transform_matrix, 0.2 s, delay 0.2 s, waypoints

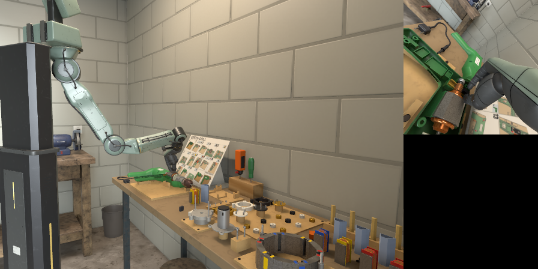R 571 -268 68, 17 -7 -98, 53 85 3, 8, tips 20 36 148, 21 72 150, 8 54 76, -13 51 68. Base. Camera -816 -1155 431, 89 44 -9, 45 -89 1
matrix: -0.833 0.526 0.172 0.571 0.523 0.850 -0.071 -0.268 -0.183 0.031 -0.983 0.068; gripper: 0.008; thumb: 0.020 0.036 0.148; index: 0.021 0.072 0.150; middle: 0.008 0.054 0.076; ring: -0.013 0.051 0.068
base: 0.000 0.000 0.000

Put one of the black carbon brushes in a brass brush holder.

matrix: -0.832 0.527 0.173 0.573 0.523 0.850 -0.069 -0.269 -0.183 0.033 -0.983 0.069; thumb: 0.020 0.037 0.148; index: 0.021 0.072 0.151
base: 0.000 0.000 -0.001
